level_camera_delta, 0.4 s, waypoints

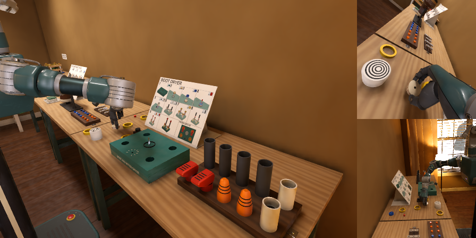R -373 454 1078, 1 100 0, -46 0 89, 35, tips 15 22 124, 24 73 125, 6 72 125, -10 40 62, -21 39 56. Base. Camera 498, -2 37 93, 100 5 0

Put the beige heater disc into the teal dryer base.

R560470430500499501485t501513497i499492498m500493498r500501496l500500497 B500500500
